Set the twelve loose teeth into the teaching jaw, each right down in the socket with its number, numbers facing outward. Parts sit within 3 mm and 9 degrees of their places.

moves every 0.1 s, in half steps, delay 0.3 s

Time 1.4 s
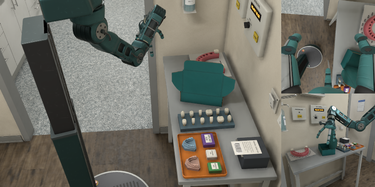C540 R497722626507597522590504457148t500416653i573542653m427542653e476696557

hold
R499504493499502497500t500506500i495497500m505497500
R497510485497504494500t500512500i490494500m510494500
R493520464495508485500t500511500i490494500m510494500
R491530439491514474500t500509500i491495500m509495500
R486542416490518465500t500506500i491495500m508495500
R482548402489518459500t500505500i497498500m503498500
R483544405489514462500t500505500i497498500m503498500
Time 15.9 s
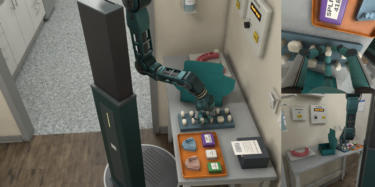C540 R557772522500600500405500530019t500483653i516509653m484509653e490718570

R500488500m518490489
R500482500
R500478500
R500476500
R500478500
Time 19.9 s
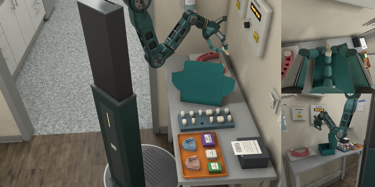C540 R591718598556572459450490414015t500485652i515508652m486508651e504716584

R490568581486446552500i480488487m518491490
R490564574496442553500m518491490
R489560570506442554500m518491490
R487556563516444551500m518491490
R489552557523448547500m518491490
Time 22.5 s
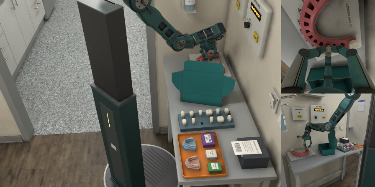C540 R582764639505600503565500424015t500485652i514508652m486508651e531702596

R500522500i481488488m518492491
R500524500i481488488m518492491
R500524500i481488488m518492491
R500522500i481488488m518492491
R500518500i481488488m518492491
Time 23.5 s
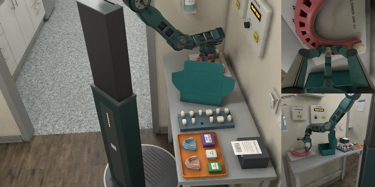C540 R582770639505600504565500424015t500485651i514508651m486508651e532701596

Ri481488488m518492491
R500506500i481488488m518492491
R500502500t500511495i485491491m514494493
R500502500t500504498i495497497m505498498
Rt500499500i501500500m499500500
R500502500t500499500
Rt500499500i501501500m499501500
Rt500499500m499501500
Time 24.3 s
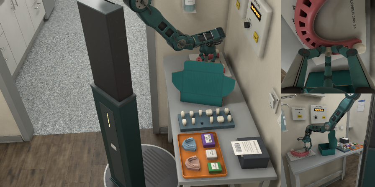C540 R582770639505600503565500424018t500483652i516509652m485509652e532701596

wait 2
R500498500
R500490500
R500482500
R500472500
R501466498t500498500i501501500m499500500
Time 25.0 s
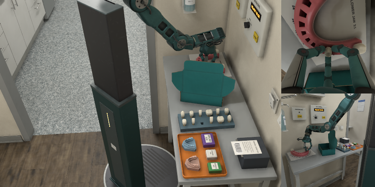C540 R582770639505600503565500424021t500482652i517510652m483510652e532701596

R502462494495504496500t500497500m498501500
R504460489488508490500t500497500i502501500
R507458477479518479500t500498500
R511454464472530468500i501501501m499501501
R513446450473544458500
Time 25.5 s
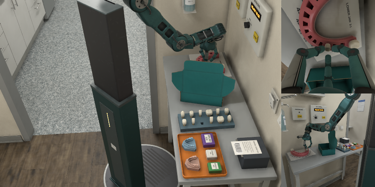C540 R582762638507600501563497423024t500480652i518510652m482510652e529703595

R514438440478556449500
R512436433491562447500
R514432427504562447500
R515430423515560450500
R516430419527560454500
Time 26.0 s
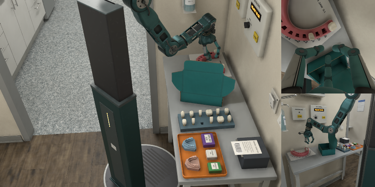C540 R586747625535590473524464410027t500479652i519511653m481511653e515711592

R519432418536558459500
R521432417543558463500
R524434415549554469500
R524436413553552470500
R525438410554550473500
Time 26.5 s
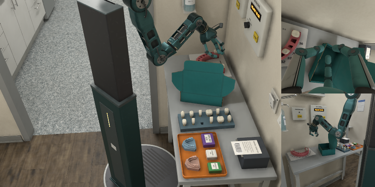C540 R591729605552579467461488409027t500479652i519511653m481511653e503716582

R524440407558548474500
R525444403560544474500
R525450399559542476500
R526460393561540479500
R527472385560538483500
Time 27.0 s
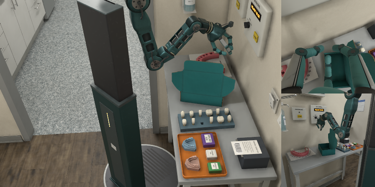C540 R597712581560578482429542444027t500479652i519511653m481511653e500717575

R527492378558534488500
R523512375552530495500
R516544379541526508500
R508574392529518521500
R493602419509508532500
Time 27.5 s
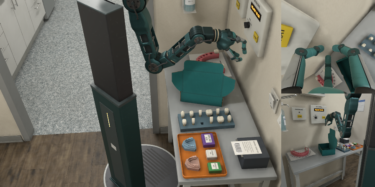C540 R604705552568573503427568501027t500479652i519511653m481511653e504716567

R480616442490498539500
R470624462478488545500
R466622473471480546500
R464616481468474543500
R465608485469470541500
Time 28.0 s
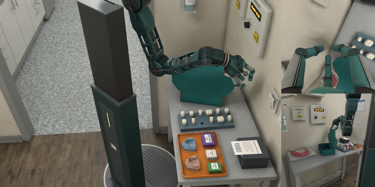C540 R603729529549587507413547515027t500478652i519511653m481511653e508714560

R469588491475472534500
R475566494479476527500
R482544497487482517500
R488526498491488510500
R494512498
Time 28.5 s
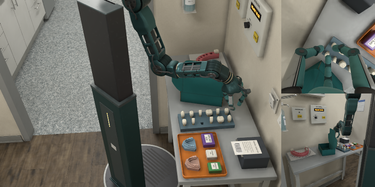C540 R593757524515598490402514485027t500478652i519511653m481511653e510713560

R498502499499500502500
hold
hold
R499508502
R499516502
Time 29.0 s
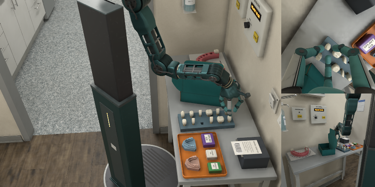C540 R591762524510598485403506478027t500478652i519511653m481511653e511713560

R499526502
R500532500
R500534500
R500530500
R500522500
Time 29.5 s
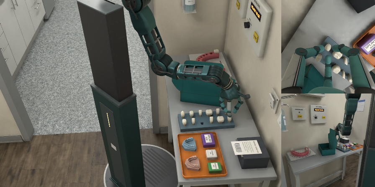C540 R591766524509599486403506478027t500478652i519511653m481511653e510713560

R499514502
R499506502
hold
R500500500
Rt500502501i497498500m503498500
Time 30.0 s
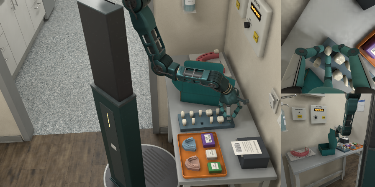C540 R591772524509599486403506478027t500478652i519511653m481511653e510713560

Rt500504501i495497500m505497500
Rt500505501i495497500m505497500
Rt500506500i495497500m505497500
Rt500506499m505497499
Rt500506497i492495496m508495496
Rt500512493i484491490m516491490
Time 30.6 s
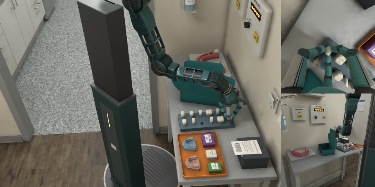C540 R591772524510598486403506478018t500483653i515509653m485509653e510713560

Rt500516491i478487485m521488486
Ri479488486
R500494500
R500488500
R500482500
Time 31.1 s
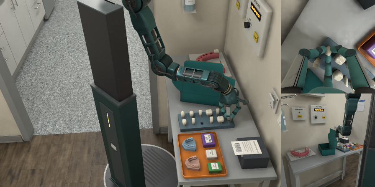C540 R591772524509599486403506478014t500485652i513508653m487508652e510713560

R500478500
R500476500
R500478500
R500486500
R500492500
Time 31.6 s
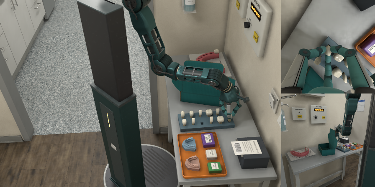C540 R591767524510598486403506478014t500485652i513508653m487508652e510713560

hold
hold
hold
R500492500
R500484500
R500474500
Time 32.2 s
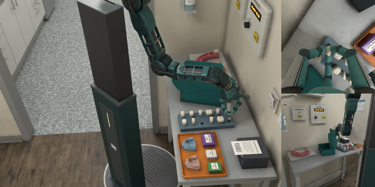C540 R591765524510599486403506478014t500485652i513508653m487508652e510713560

R500468500
R504460501503504497500
R510452501507510492500
R520436504514518481500
R527422508521524471500
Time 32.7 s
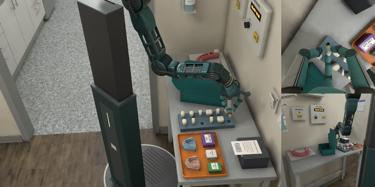C540 R591758524510598486403507479014t500485652i513508653m487508652e511713560

R532404512530530463500
R537390517534530458500i479489486m521489486
R536380526533526454500i479489486m521489486
R533382537529520454500i479489487m521489487
R525386556515508457500i479489487m521490487
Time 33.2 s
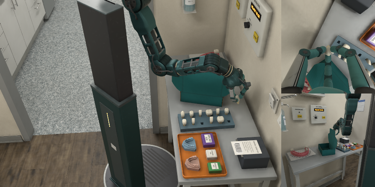C540 R599736527535594502407535505014t500485652i513508652m487508652e510713559

R516394578502498459500i479489487m521490487
R500422602484486470500t500514493i479489487m521490487
R488450622465476483500i479489487m521490487
R480480628451470497500i479489487m521490487
R474502626444464506500i479489487m521490487
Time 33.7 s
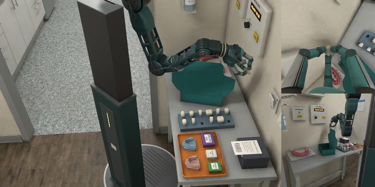C540 R605707544566574508425565512014t500485652i513508652m487508652e505715564

R473520617442460514500i479490487m521490487
R473532609438458517500i479490487m521490487
R472542604438456519500i479490487m521490487
R469548601441454522500i479490487m521490487
R471552596443450522500i479490487m521490487
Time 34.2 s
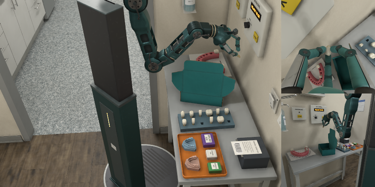C540 R599708575562578490427553456014t500485652i513508652m487508652e500717574

R471554594443446522500i479490487m521490487
R473556590447444524500i479490487m521490487
R474556586450442527500i478490487m521490487
R474558584454440528500i478490487m521490487
R475558582459438531500i478490487m521490487
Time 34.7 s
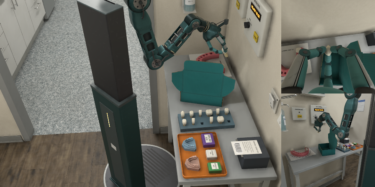C540 R591722600555579474454504411014t500485652i513508652m487508652e501716580

R477558581466434536500i478490487m521490487
R478558579475432540500i478490487m521490487
R479558575487430544500i478490487m521490487
R483554570497430545500i478490487m521490487
R483548562509434545500i478490486m521490487
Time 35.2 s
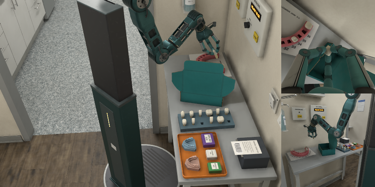C540 R584738622547585475514465407014t500485652i513508652m487508652e510713589

R483546555520440544500i478490486m521490487
R485536543524452537500i478490486m522490487
R488526534525464528500i478490486m522490487
R491516522519478518500i478490486m522490487
R494510513513488512500i478490486m522490487
